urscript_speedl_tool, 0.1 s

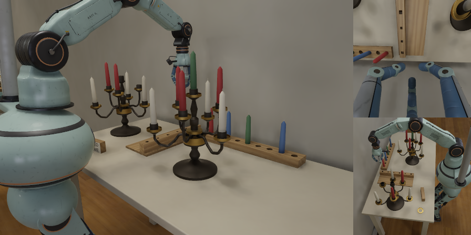R 26 195 1318, 0 100 -1, -26 1 96, 34, tips 0 -25 146, 22 12 147, -22 12 147. Base. Camera 1172, -1 26 96, 100 3 0

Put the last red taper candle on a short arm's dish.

speedl(in_tool([-0.174, -0.205, 0.080, 0.00, 0.00, 0.00]), a=5)
rq_move(194)
set_thumb([0.000, 0.000, 0.000])
set_index([0.000, 0.000, 0.000])
set_middle([0.000, 0.000, 0.000])
set_base([0.000, 0.000, 0.00])
